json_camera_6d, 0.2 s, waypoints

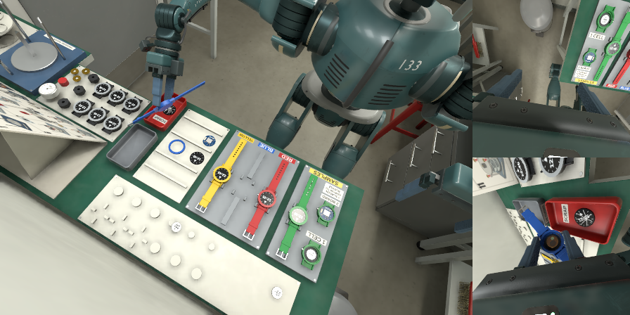R -207 -159 686, -20 92 33, 28 -27 92, 45. L 387 105 486, -9 46 88, -85 -49 17, 110. Base. Camera 622, 9 -46 -88
{"right": {"position": [-0.207, -0.159, 0.686], "rotation": [-0.939, -0.275, 0.208, 0.283, -0.267, 0.921], "gripper": 0.045}, "left": {"position": [0.387, 0.105, 0.486], "rotation": [-0.511, 0.739, -0.438, -0.855, -0.490, 0.171], "gripper": 0.110}, "base": [0.000, 0.000, 0.000]}

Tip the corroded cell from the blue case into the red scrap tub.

{"right": {"position": [-0.207, -0.155, 0.694], "rotation": [-0.891, -0.024, 0.453, 0.454, -0.023, 0.891], "gripper": 0.034}, "left": {"position": [0.386, 0.106, 0.486], "rotation": [-0.511, 0.739, -0.438, -0.855, -0.490, 0.171], "gripper": 0.110}, "base": [0.000, 0.000, 0.000]}
